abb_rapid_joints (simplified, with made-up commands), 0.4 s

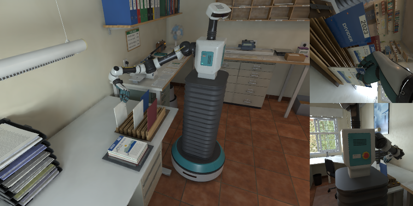R joints 32 56 56 99 -98 -131, 461 -529 203, 56 16 -82, -17 98 8, 14, tips 15 33 125, 21 61 125, 4 61 125, -13 62 122, -27 64 110. Torso joints 370. Base. Camera 1371 237 864, -76 -41 -51, -46 89 -4
MoveAbsJ [32.3,56.4,55.6,99.4,-97.6,-130.8], v10, fine, tool0;
g_MoveTo 13.7;
Set_thumb [15.2,32.5,124.6];
Set_index [21.0,61.1,125.2];
Set_middle [4.2,61.3,125.3];
Set_ring [-12.8,62.0,122.0];
Set_little [-27.2,63.6,109.5];
Set_torso [369.5];
Set_base [0.0,0.0,0.0];

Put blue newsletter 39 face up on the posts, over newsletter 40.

MoveAbsJ [33.1,55.8,54.2,98.3,-97.9,-131.7], v20, fine, tool0;
g_MoveTo 13.5;
Set_thumb [15.3,32.7,124.2];
Set_index [21.0,61.0,125.2];
Set_middle [4.3,61.5,125.3];
Set_ring [-12.8,61.9,122.0];
Set_little [-27.1,63.0,109.1];
